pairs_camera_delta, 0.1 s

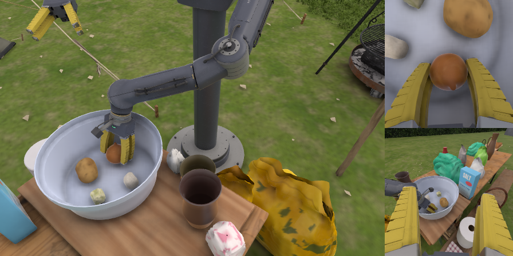R -422 -291 837, 9 88 -47, -99 12 3, 110. L -267 94 958, -22 83 50, -87 -41 29, 67. Camera 796, -1 -70 -71

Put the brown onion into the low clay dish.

L: position x=+0 y=+0 z=+0 rotation rx=-0.1 ry=+0.0 rz=+0.1 grip=-6
